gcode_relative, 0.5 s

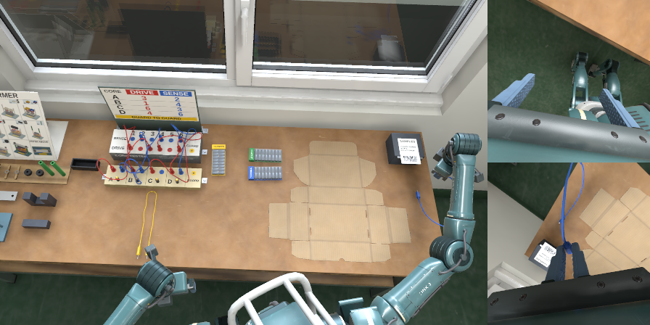R 468 -609 1063, 3 -14 -99, -61 78 -12, 13. L 226 271 1116, 0 0 -100, 0 -100 0, 110. Base. Camera 45 114 2196, 44 -8 -89, -16 -99 1

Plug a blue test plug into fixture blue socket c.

T1 G91 G1 X1.0 Y0.7 Z57.7 A-13.2 B3.3 C28.4 S0.0
